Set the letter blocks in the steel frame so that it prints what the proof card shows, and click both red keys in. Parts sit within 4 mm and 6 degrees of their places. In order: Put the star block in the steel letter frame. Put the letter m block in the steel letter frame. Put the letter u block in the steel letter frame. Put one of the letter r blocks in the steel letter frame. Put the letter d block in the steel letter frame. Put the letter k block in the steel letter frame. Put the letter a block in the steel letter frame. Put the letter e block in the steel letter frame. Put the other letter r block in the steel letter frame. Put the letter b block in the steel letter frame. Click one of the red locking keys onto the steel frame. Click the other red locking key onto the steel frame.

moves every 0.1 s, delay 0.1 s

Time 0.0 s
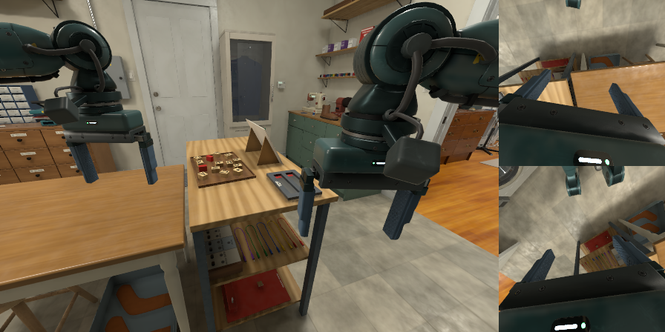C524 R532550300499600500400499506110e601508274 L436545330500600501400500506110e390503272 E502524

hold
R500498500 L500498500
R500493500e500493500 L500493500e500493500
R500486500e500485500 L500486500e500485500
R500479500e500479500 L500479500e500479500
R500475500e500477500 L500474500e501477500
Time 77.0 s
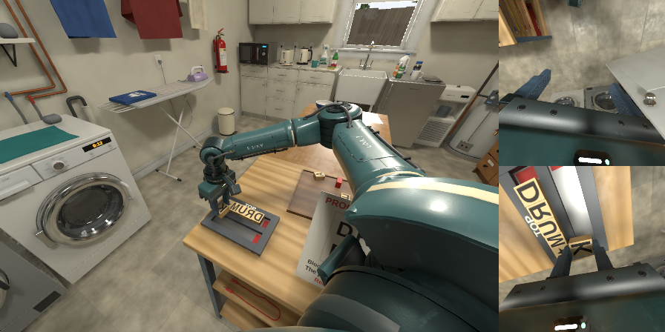C536 R475619352500600500443500418039e546545345 L382540263499600500422500437110e387498189 E460536

R498505499500497501500
hold
hold
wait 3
R500499501
hold
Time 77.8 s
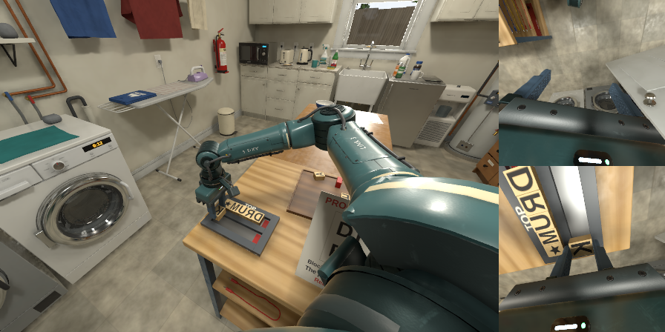C536 R473621351500600500449500414039e544546345 L382540263499600500422500437110e387498189 E460536

hold
hold
R500503501
R499506501
R498510501
R498512501
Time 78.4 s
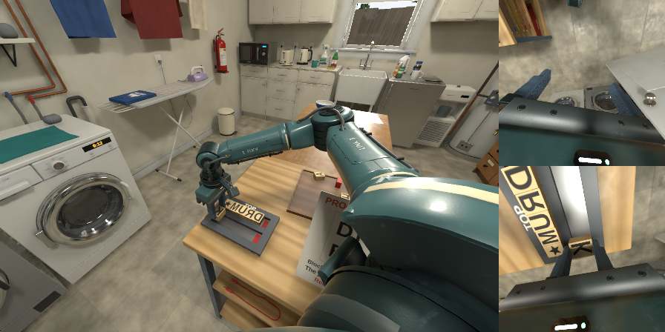C536 R473622352500600500449500414039e544546345 L382540263499600500422500437110e387498189 E460536

R499513500
R500511499
R500509501
R498506502
R498503502
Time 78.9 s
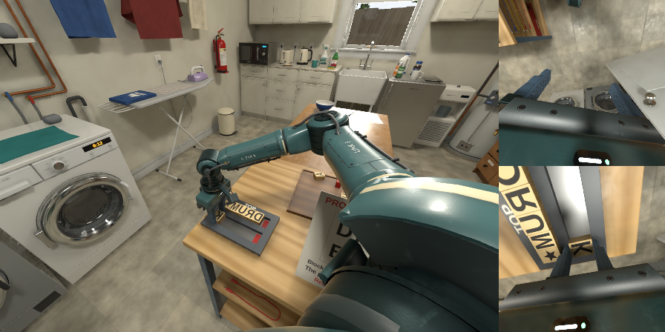C536 R472628352500600500449500414039e542549345 L382540263499600500422500437110e387498189 E460536

R499501501
hold
hold
R500501501500501500513
hold
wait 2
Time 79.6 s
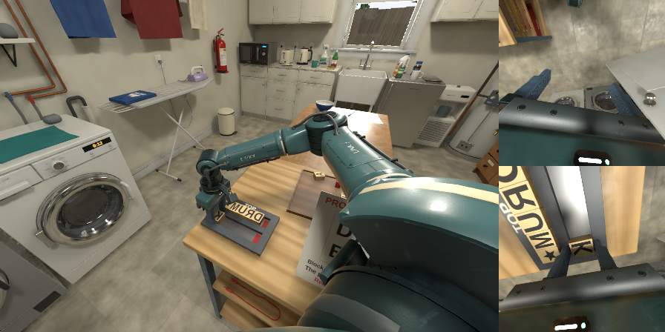C536 R472629352500600499449499414050e542549345 L382540263499600500422500437110e387498189 E460536

R500496499
R500490500
R503484502501503500500
R508479505500509499500
R518480510500521500500
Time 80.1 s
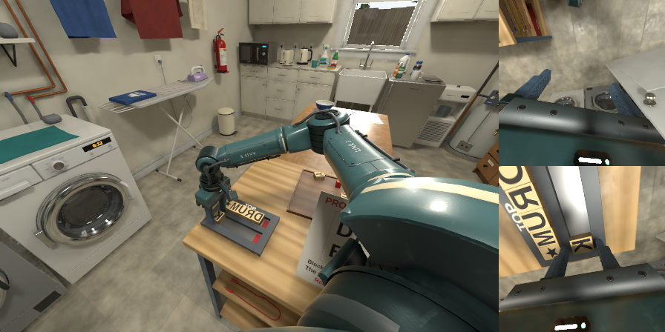C536 R472625353500600500447500415052e543548345 L382540263499600500422500437110e387498189 E460536

R530486517500536500500
R539493521500546500500e535494495
R543498523500549500500
R543500523500550500500
R544500524500551499500
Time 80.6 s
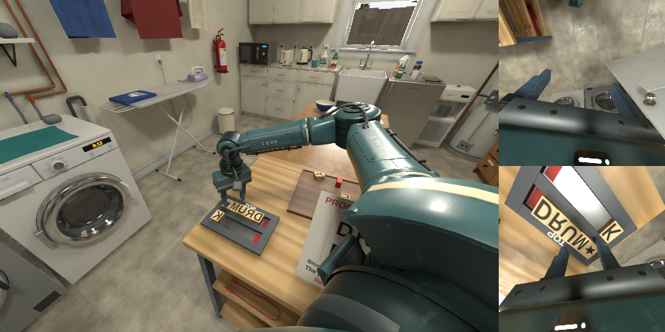C536 R488619361499600500407500463052e557544343 L382540263500600500422500437110e387498189 E460536

R544500524500551499500
R544500524500551500500
R544500524500551500500
R544500523500551500500e522499490
R543500523500551499500e519497490
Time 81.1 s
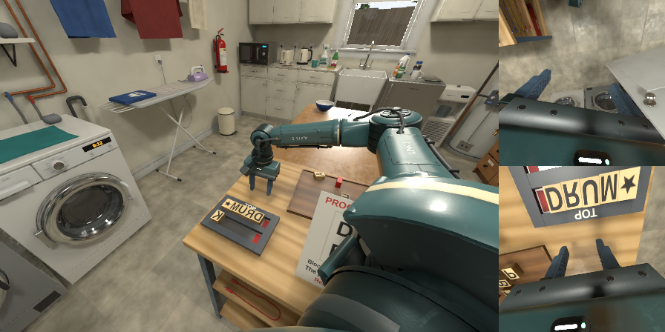C536 R511619373499600500415500552052e573545336 L382540263499600500422500437110e387498189 E460536

R543500524501551499500
R543500524501550499500
R544500523500550500500
R544500523500550500500
R544500524501551500500
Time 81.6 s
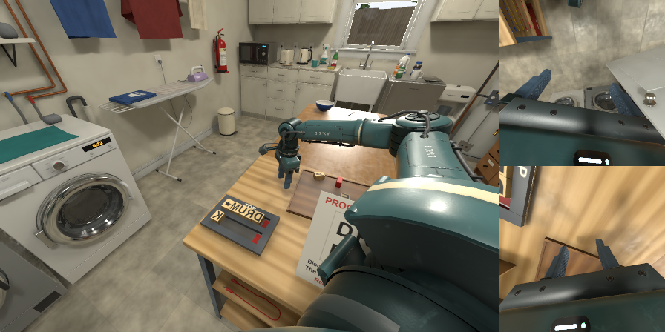C536 R534619385500600500489500599052e582545331 L382540263499600500422500437110e387498189 E460536

R543500524501551499500
R543500523500551499500
R543500523500551500500
R543500524501550500500
R541501523501548499500e492499507
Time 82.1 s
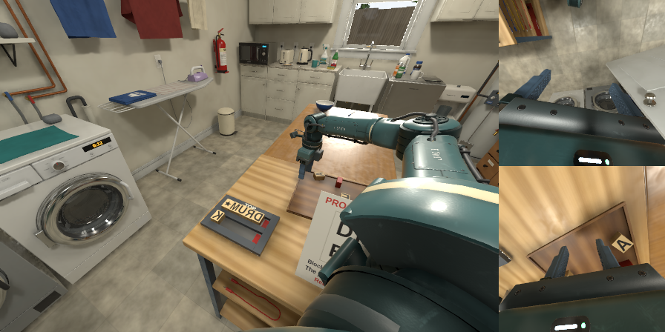C536 R557619396500600499573501568052e584546330 L382540263499600500422500437110e387498189 E460536

R537502520500544499500
R529503516501535500500
R519506510501522500500
R510506505500511499500
R503503502500504499500
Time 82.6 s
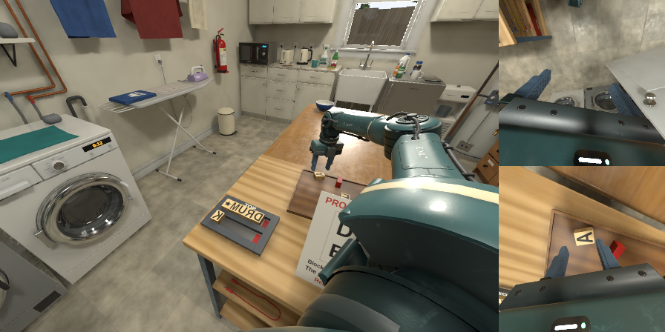C536 R574620405499600500600501505052e579547333 L382540263499600500422500437110e387498189 E460536

R501501501
hold
R500500500
hold
hold
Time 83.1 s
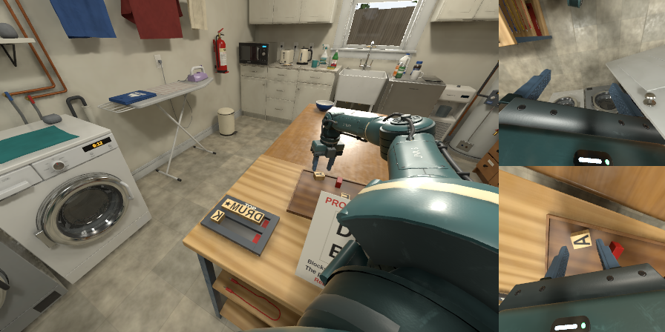C536 R575621406500600500600500501052e578548334 L382540263499600500422500437110e387498189 E460536

R500503500
R500507500
R500514501
R500518501500499500500
R500516500
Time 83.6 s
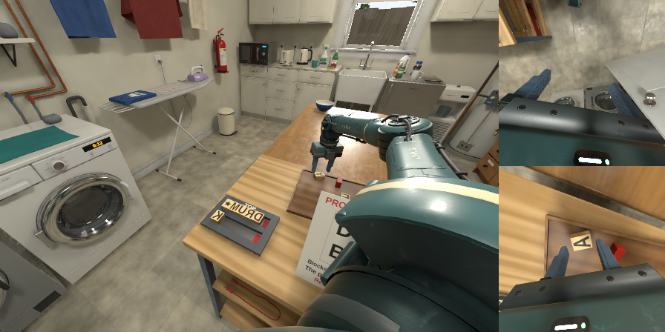C536 R575624406500600500600500502052e577549334 L382540263499600500422500437110e387498189 E460536

R500510500
R500504500
hold
hold
R500501500500500500460
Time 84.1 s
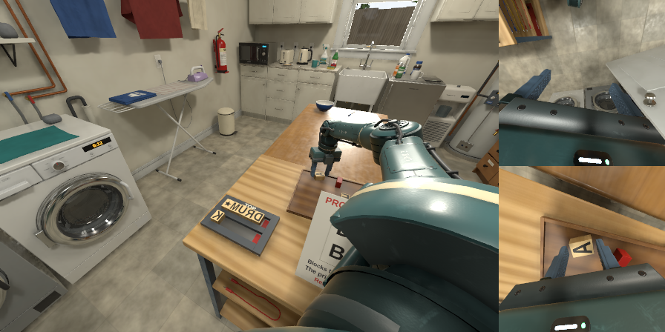C536 R575629406500600500600500503052e575551335 L382540263499600500422500437110e387498189 E460536

R500501500500500500460
R500501500500500500460
R500500500500500500490
R500500500500500500490
R500500500500500500490
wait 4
R500494500
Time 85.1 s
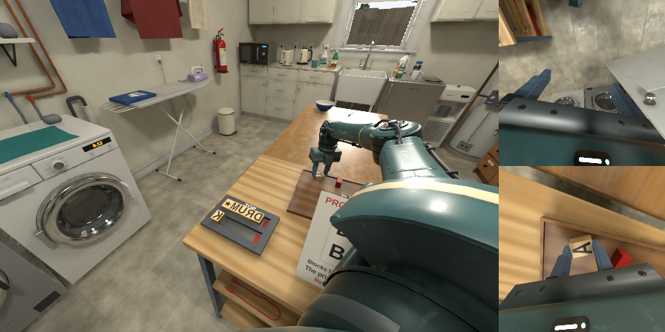C536 R575629406500600500600500503039e575551335 L382540263499600500422500437110e387498189 E460536

R500486500
R497477498500496500500
R492473495500489500500
R480477488500475500500
R469485481499462500500
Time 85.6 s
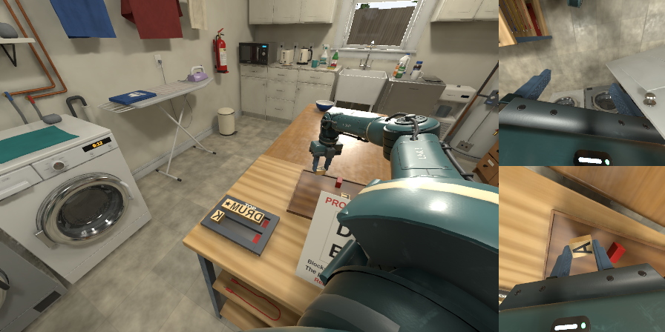C536 R573620405500600501599500513039e579547333 L382540263499600500422500437110e387498189 E460536

R462493476499453500500
R460497474499450500500
R459500474499449501500
R458500474499448501500
R459501474499448500500
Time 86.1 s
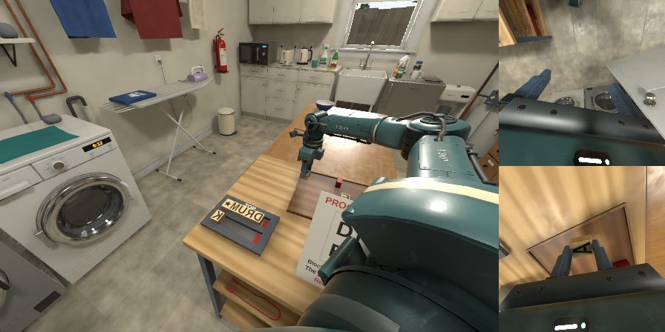C536 R553617393500600500554500584039e586545328 L382540263499600500422500437110e387498189 E460536

R459500474499449500500e498497503
R459500474499449501500e495497504
R459500475499449501500e493498506
R459501474499449500500e491499509
R459500474500449500500e487499509
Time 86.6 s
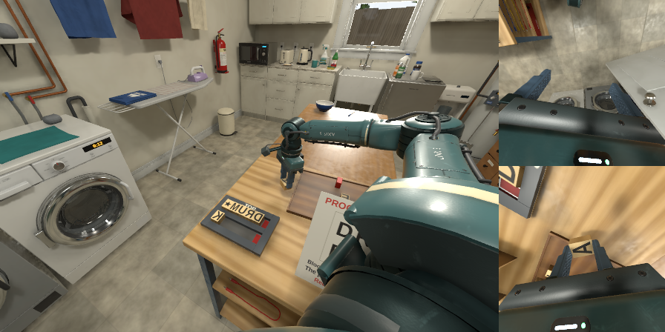C536 R533617381500600500473500596039e584545330 L382541263499600500422500437110e387498189 E460536

R459500474500449500500e485499510
R459500474499448500500e482499511
R459500474499448500500e480499512
R458500474499448501500e477499512
R459500474499449501500e474499512
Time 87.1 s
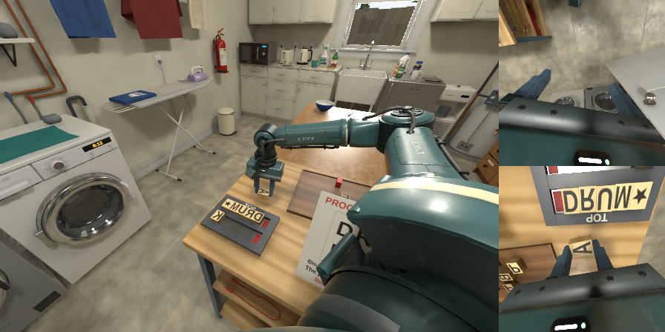C536 R509617366500600500404500526039e576544335 L382540263499600500422500437110e387498189 E460536

R459500475500449500500e471499513
R459500474500448500500e469499512
R460500475500449501500e468500511
R463502477499454501500e468500509
R468504480500460500500
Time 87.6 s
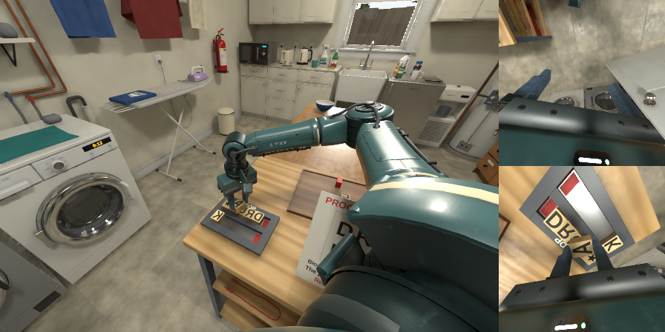C536 R488617353500600500421500439039e561544342 L382540263499600500422500437110e387498189 E460536

R478507486500472500500
R487508491500483500500
R494507496500492500500
R498505499
hold
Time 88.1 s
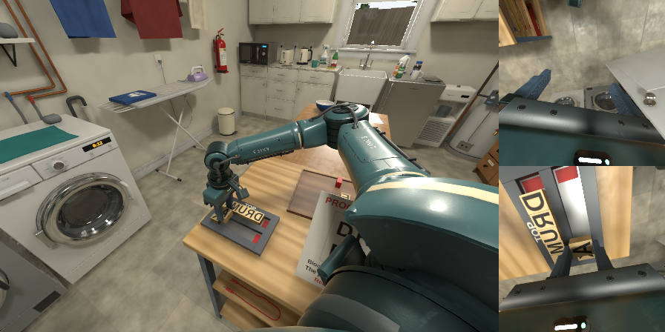C536 R479620348500600500449500414039e550545344 L382540263499600500422500437110e387498189 E460536

hold
hold
R500503500
R500507499
R500512499
R500513499
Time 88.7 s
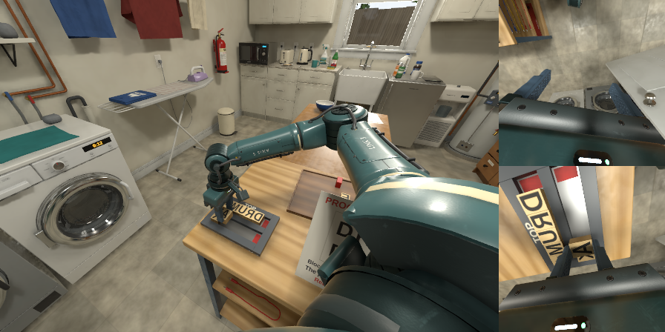C536 R479622348500600500449500414039e550546344 L382540263499600500422500437110e387498189 E460536

R500513500
R500512500
R499509500
R497506501
hold
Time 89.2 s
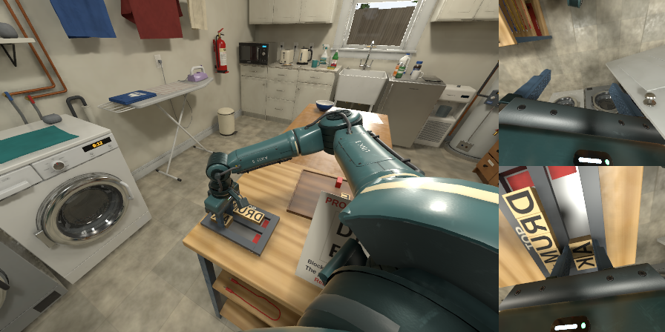C536 R479628348500600500449500414039e549548344 L382540263499600500422500437110e387498189 E460536

hold
R500503501500500500500
hold
R500503501500500500513
hold
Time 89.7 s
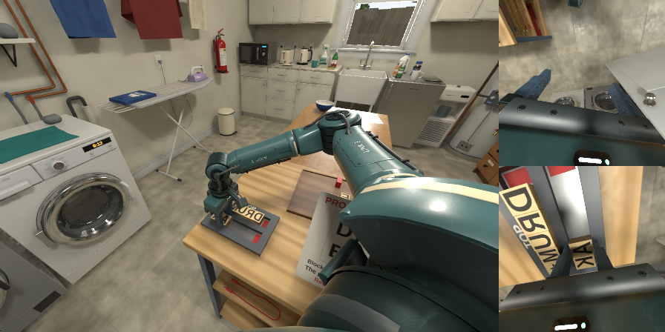C536 R478628348500600500449500414040e548549344 L382540263499600500422500437110e387498189 E460536

hold
hold
R500499500
R500493500
R501486500500501500500
R507481501500506500500
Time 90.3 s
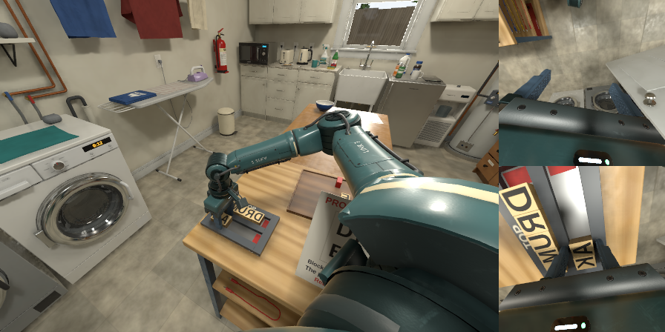C536 R478628348500600500449500414052e548548344 L382540263499600500422500437110e387498189 E460536

R517480503500513500500
R534485505500525500500
R550491507500537500500
R561496509500545500500
R566499510500548499500
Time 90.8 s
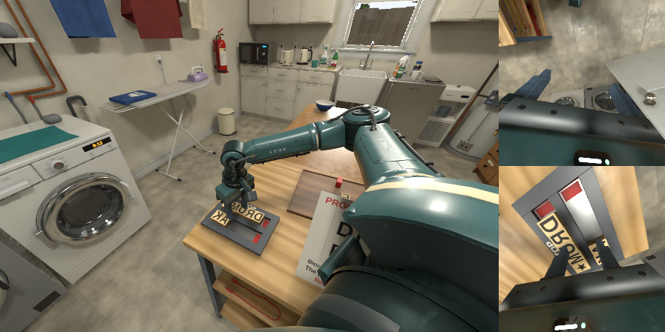C536 R492620350500600500423500437052e563545341 L382540263500600500422500437110e387498189 E460536

R568500510500550499500
R568500509500550500500
R568500509500550500500
R568500508500550500500
R568500506500550499500e537501456
